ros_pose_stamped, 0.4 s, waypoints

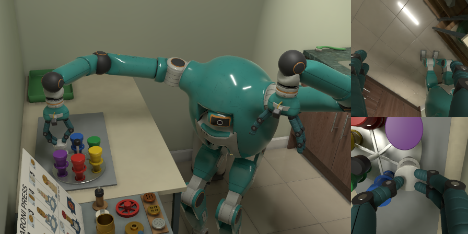R 612 -412 886, 0 0 -100, 71 -70 0, 15, tips 0 -17 145, 12 15 146, -12 15 146. L 446 341 1092, 0 0 -100, 0 -100 0, 126, tips 0 75 145, 12 -74 147, -12 -74 147. Base. Camera 1442 591 1692, -75 -45 -49, -54 84 5
right_pose: {position: {x: 0.6118, y: -0.4119, z: 0.8864}, orientation: {x: 0.922, y: 0.386, z: -0.002, w: 0.001}}
right_gripper: {position: 0.0154}
right_thumb: {thumb_x: 0.0000, thumb_y: -0.0173, thumb_z: 0.1451}
right_index: {index_x: 0.0115, index_y: 0.0153, index_z: 0.1463}
right_middle: {middle_x: -0.0115, middle_y: 0.0152, middle_z: 0.1464}
left_pose: {position: {x: 0.4457, y: 0.3409, z: 1.0924}, orientation: {x: -1.000, y: 0.000, z: -0.002, w: 0.001}}
left_gripper: {position: 0.1261}
left_thumb: {thumb_x: 0.0000, thumb_y: 0.0751, thumb_z: 0.1454}
left_index: {index_x: 0.0115, index_y: -0.0741, index_z: 0.1465}
left_middle: {middle_x: -0.0115, middle_y: -0.0741, middle_z: 0.1465}
base: {forward: 0.0000, left: 0.0000, turn_left: 0.000}

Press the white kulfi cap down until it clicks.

right_pose: {position: {x: 0.6116, y: -0.4115, z: 0.8685}, orientation: {x: 0.922, y: 0.386, z: -0.004, w: -0.001}}
right_gripper: {position: 0.0161}
right_thumb: {thumb_x: 0.0000, thumb_y: -0.0165, thumb_z: 0.1452}
right_index: {index_x: 0.0115, index_y: 0.0158, index_z: 0.1466}
right_middle: {middle_x: -0.0115, middle_y: 0.0158, middle_z: 0.1469}
left_pose: {position: {x: 0.4463, y: 0.3406, z: 1.0921}, orientation: {x: -1.000, y: 0.000, z: -0.001, w: 0.001}}
base: {forward: 0.0000, left: 0.0001, turn_left: 0.000}
